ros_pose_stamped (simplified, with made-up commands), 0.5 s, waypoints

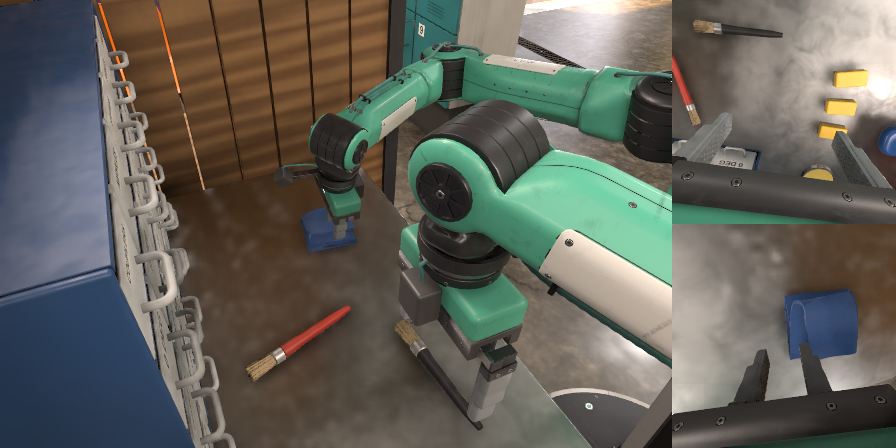R 548 -464 80, -3 -21 -98, -5 -98 21, 33. L 611 -28 283, 0 0 -100, 0 100 0, 110. Camera 796 188 673, -27 -71 -65, -92 38 -3
right_pose: {position: {x: 0.5478, y: -0.4641, z: 0.0801}, orientation: {x: 0.994, y: -0.028, z: -0.013, w: 0.104}}
right_gripper: {position: 0.0334}
left_pose: {position: {x: 0.6106, y: -0.0284, z: 0.2829}, orientation: {x: 0.000, y: -1.000, z: -0.001, w: 0.001}}
left_gripper: {position: 0.1100}

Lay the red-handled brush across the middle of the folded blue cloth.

right_pose: {position: {x: 0.6629, y: -0.3152, z: 0.0831}, orientation: {x: 0.994, y: 0.106, z: -0.007, w: 0.024}}
right_gripper: {position: 0.0414}
left_pose: {position: {x: 0.6112, y: -0.0283, z: 0.2826}, orientation: {x: 0.000, y: -1.000, z: -0.001, w: 0.000}}
